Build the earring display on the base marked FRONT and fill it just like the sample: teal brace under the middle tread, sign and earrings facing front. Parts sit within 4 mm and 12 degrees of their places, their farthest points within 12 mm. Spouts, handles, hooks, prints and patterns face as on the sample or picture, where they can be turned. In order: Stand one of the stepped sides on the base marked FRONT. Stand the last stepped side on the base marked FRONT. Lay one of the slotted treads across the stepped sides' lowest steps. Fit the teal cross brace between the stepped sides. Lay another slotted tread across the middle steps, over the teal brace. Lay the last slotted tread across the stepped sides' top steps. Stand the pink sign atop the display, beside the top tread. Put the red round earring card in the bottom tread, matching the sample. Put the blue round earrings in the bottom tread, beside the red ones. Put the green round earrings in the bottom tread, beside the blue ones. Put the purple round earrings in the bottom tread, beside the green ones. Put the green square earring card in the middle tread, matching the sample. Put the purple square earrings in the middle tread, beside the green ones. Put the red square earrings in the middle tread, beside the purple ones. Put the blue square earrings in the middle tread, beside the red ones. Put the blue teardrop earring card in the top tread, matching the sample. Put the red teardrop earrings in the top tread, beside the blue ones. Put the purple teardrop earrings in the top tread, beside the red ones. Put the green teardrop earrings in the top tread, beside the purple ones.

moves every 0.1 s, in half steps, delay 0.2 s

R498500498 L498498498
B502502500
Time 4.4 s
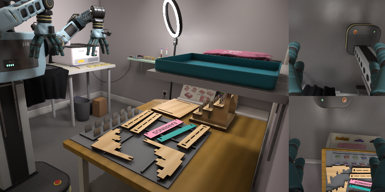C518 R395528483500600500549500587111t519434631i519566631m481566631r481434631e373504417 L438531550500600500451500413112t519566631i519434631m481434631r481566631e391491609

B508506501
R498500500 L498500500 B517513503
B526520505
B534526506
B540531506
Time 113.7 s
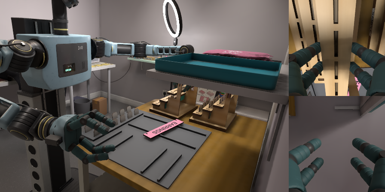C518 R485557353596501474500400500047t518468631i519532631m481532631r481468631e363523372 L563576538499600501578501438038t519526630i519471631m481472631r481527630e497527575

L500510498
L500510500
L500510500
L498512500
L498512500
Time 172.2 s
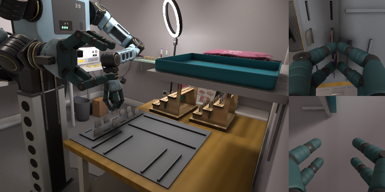C518 R485512353597501474500400499047t518468631i519532631m481532631r481468631e363479372 L477585475508599493581489443000t519507630i519493631m481493631r481507630e491519555

L599496609500502500500
L596490610499502498500e489436596
L596488610499502496500
L596490612500502494500
L594494612500502494500
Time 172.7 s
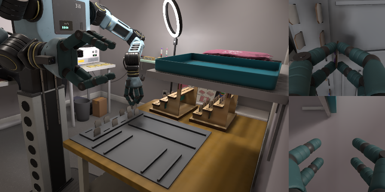C518 R485512353597501474500400500047t518468631i519532631m481532631r481468631e363479372 L499585499508599492580489441000t519507630i519493631m481493631r481507630e489506578

L593498614498502493500
L591500615496502493500
L587504614496502491500
L575508605496502491500
L560514589496502491500
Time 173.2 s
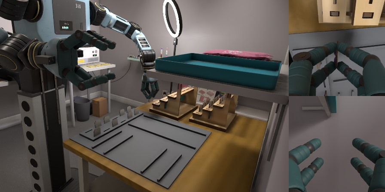C518 R485512353597501474500400500047t518468631i519532631m481532631r481468631e363479372 L520584524512599489579484440000t519507630i519493631m481493631r481507630e482496592

L538520561
L522522536
L506516516500500498500
L501506504
L498500500500500498500
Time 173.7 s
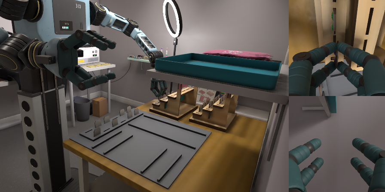C518 R485512353596501474500400500047t518468631i519532631m481532631r481468631e363479372 L531588539516598487577479440000t519507630i519493631m481493631r481507630e479494595

hold
hold
L498500501
L497502503
L495504503
L493506504
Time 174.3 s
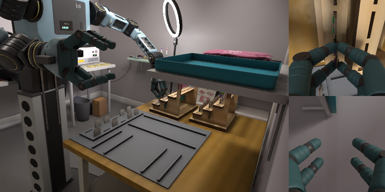C518 R485512353596501474500400500047t518468631i519532631m481532631r481468631e363479372 L531588539517598487577479440000t519507630i519493631m481493631r481507630e479495596

L493508504
L495510503
L498510501
L500510498
L500508498503500503500
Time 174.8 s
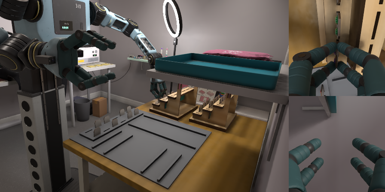C518 R485512353596501474500400500047t518468631i519532631m481532631r481468631e363479372 L531590540517598487577478440000t519507630i519493631m481493631r481507630e479495595

L503508497
L503506495505500505500
hold
hold
hold
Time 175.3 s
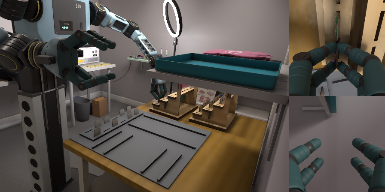C518 R485512353596501474500400500047t518468631i519532631m481532631r481468631e363479372 L531592539515598489577482439000t519507630i519493631m481493630r481507630e481497593

hold
hold
hold
L499500498
hold
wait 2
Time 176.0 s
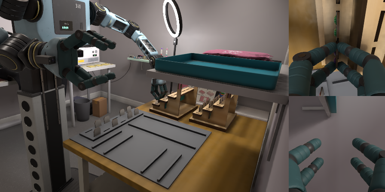C518 R485512353596501474500400500047t518468631i519532631m481532631r481468631e363479372 L531592539514598490578482439000t519507630i519493631m481493630r481507630e481497593

Lt500495498i500509496m500508496r500492497
L498498500t500499500i500501500m500501500r500499500
Lt500502500i500498500m500498500r500502500
L498496501t500504500i500496500m500496500r500504500
L497486503t500506499i500493499m500495499r500506499
L493474502t500505500m500495500r500505500
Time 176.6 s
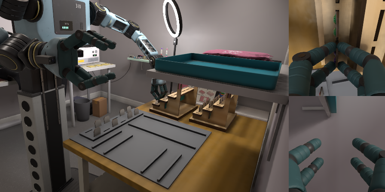C518 R485512353596501474500400500047t518468631i519532631m481532631r481468631e363479372 L531592538514598490578482439001t519509631i519491632m481491631r481509631e481497593

L484464496i500496500
L471462485501498502500
L449474458
L426488432503498505500
L405504410502498507500e521524472
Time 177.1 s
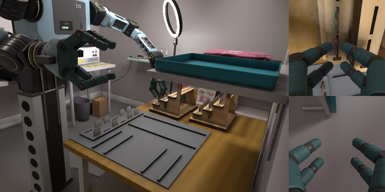C518 R485512353596501474500400500047t518468631i519532631m481532631r481468631e363479372 L528586537514599490578483440013t519514631i519485631m481486631r481514631e480494595

L395512402504498507500e528532464
L386516402503498505500e528542453
L384518403503498505500e528550447
L381518405501496504500
L381520407
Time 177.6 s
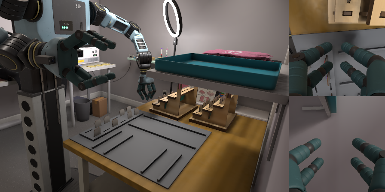C518 R485512353596501474500400500047t518468631i519532631m481532631r481468631e363479372 L507588517511599493579487441013t519514631i519485631m481486631r481514631e485502587

L381520409500496502500
L379520408
L378516410498496500500
L381512417498496500500
L396512429e486558414
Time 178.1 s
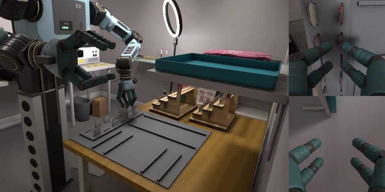C518 R485512353596501474501400500047t518468631i519532631m481532631r481468631e363479372 L480592496509599494581489443013t519514631i519485631m481486631r481514631e487518570

L419518445498498500500
L449530465498498500500
L478540482
L494542492
L500536498
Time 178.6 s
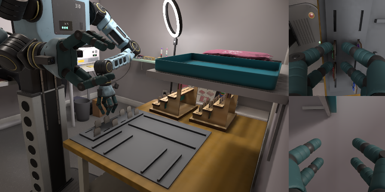C518 R485512352596501474500400499047t518468631i519532631m481532631r481468631e363479372 L462597482510599494582488445013t519514631i519485631m481486631r481514631e483528555

L502524500
hold
hold
hold
hold
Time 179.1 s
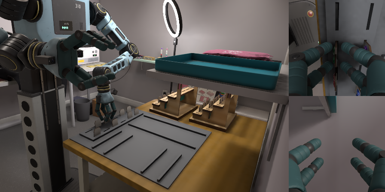C518 R485512352596501474500400499047t518468631i519532631m481532631r481468631e363479372 L462603481510599493583488445013t519514631i519485631m481486631r481514631e482530554

hold
L499498504
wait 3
Lt500496500i500505500m500504500r500496500
hold
Lt500496500i500505500m500504500r500496500
Lt500496500i500505500m500504500r500495500
Lt500496500i500505500m500504500
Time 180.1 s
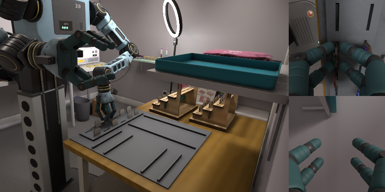C518 R485512353596501474500400499047t518468631i519532631m481532631r481468631e363479372 L462603482510599493583488445005t519511631i519489631m481489631r481511631e482529555

Lt500496500i500505500m500504500r500495500
L497494503t500499499i500503498m500502499r500498499
L497482503t500495497i500509495m500508496r500492496
L499460506t500491495i500515492m500514493r500486493
L503436511t500490495i500516492m500515492r500485492
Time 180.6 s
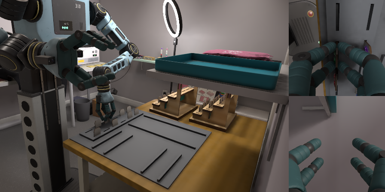C518 R485512353596501474500400499047t518468631i519532631m481532631r481468631e363479372 L461602482510599493583488445000t519508631i519492631m481491631r481508631e482529555

L521426522501500502500
L547430534505500503500m500514493
L577446548505498505500
L607464559507498506500
L625476570
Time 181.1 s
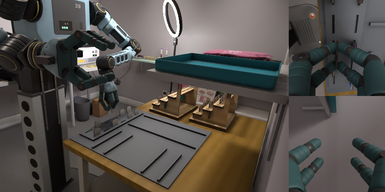C518 R485512352597500474500400499047t518468631i519532631m481532631r481468631e363479372 L468588487508600495583490445000t519507630i519493631m481492630r481506630e487522562

L632480576503500503500
L630478582501500502500
L628474583
L625472587e493436560
L622470588499502498500
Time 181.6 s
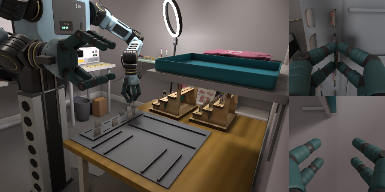C518 R485512353597501474500400500047t518468631i519532631m481532631r481468631e363479372 L497583503505600497583494445000t519507630i519493631m481492630r481506630e488508579

L619474591
L619478593497502495500
L619484595497502495500
L618490599497504495500
L615494601498504493500
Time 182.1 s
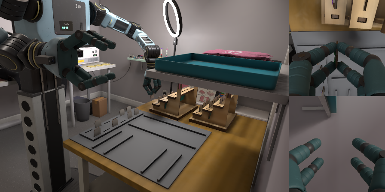C518 R485512353597501474500400500047t518468631i519532631m481532631r481468631e363479372 L524578523506600495582492444000t519507630i519493631m481492630r481506630e485497589

L615498603496504493500
L612496606496504491500
L607496607495504488500
L601496601495504488500
L586502592495504488500
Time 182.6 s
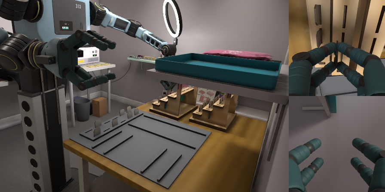C518 R485512353597501474501400500047t518468631i519532631m481532631r481468631e363479372 L550577546511599491580486442000t519507630i519493631m481492630r481506630e484495591

L565510572495504488500
L540518547496504491500
L521518524
L506512508
hold
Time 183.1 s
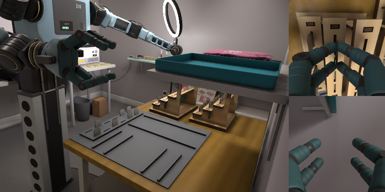C518 R485512353596501474501400500047t518468631i519532631m481532631r481468631e363479372 L564579561517598486577479440000t519507630i519493631m481492630r481506630e486498588

hold
L496500501500500498500
L498498501
hold
L498500500
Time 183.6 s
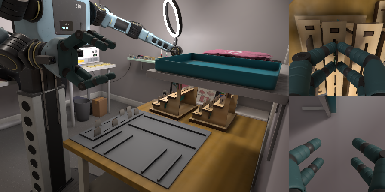C518 R485512353596501474500400500047t518468631i519532631m481532631r481468631e363479372 L564579561518598487577478440000t519507630i519493631m481492630r481506630e486498588

L496502501500498500500
L493504502500496500500
L493506502500496500500
L493508502
L496510501500498500500
L498510500
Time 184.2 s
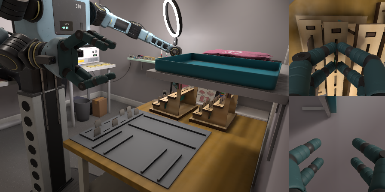C518 R485512353596501474500400500047t518468631i519532631m481532631r481468631e363479372 L564580561518598487578478442000t519507630i519493631m481492630r481506630e485498588

L500510498501500502500
L500508498503500503500
L503506497505500505500
L503506497505500505500
hold
